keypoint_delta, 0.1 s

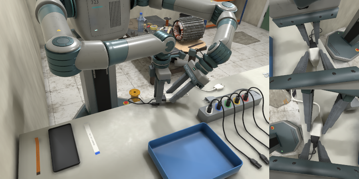R 103 561 676, 0 100 1, 15 1 -99, 26. L 163 558 684, -64 77 -8, -13 0 99, 44. Camera 596, 0 61 79, 100 0 0

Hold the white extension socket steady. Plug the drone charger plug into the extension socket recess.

R512499502504500490501500509 L492501498500498491497498511
